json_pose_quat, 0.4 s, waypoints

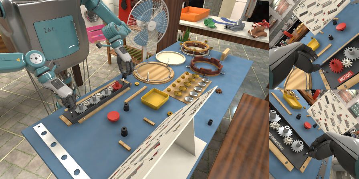R 405 -171 74, 0 0 -100, 99 17 0, 6, tips 16 36 125, 24 57 125, 7 57 126. L 426 161 102, 0 0 -100, -100 0 0, 21, tips 15 -29 124, 24 -65 125, 7 -65 126. Base. Camera 948 -388 560, -51 62 -60, 77 64 1
{"right": {"position": [0.405, -0.171, 0.074], "rotation": [0.001, 0.643, 0.766, -0.002], "gripper": 0.006, "thumb": [0.016, 0.036, 0.125], "index": [0.024, 0.057, 0.125], "middle": [0.007, 0.057, 0.126]}, "left": {"position": [0.426, 0.161, 0.102], "rotation": [0.002, 0.706, -0.708, 0.001], "gripper": 0.021, "thumb": [0.015, -0.029, 0.124], "index": [0.024, -0.065, 0.125], "middle": [0.007, -0.065, 0.126]}, "base": [0.000, 0.000, 0.000]}

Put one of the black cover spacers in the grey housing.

{"right": {"position": [0.405, -0.170, 0.064], "rotation": [0.003, 0.643, 0.765, 0.001], "gripper": 0.000, "thumb": [0.016, 0.048, 0.121], "index": [0.023, 0.051, 0.123], "middle": [0.006, 0.051, 0.123]}, "left": {"thumb": [0.015, -0.028, 0.124]}}
